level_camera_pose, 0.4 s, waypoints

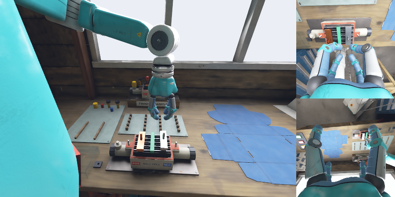R 253 -151 140, 0 100 0, -61 0 79, 126, tips 0 -73 123, 72 0 123, 0 72 123, -72 0 123. L 42 227 322, 2 100 -4, 76 2 65, 27, tips 0 21 123, 20 0 123, 0 -20 123, -20 0 123. Base. Head 53 28. Camera 429, 0 47 88, 100 0 0
R563462285500600500439500579126t500500500i500500500m500500500r500500500 L511557330502600496576502565027t500500500i500500500m500500500r500500500 B500500500 E500500

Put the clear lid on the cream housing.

L475571333501600498575501566031t500502500i503500500m500497500r497500500
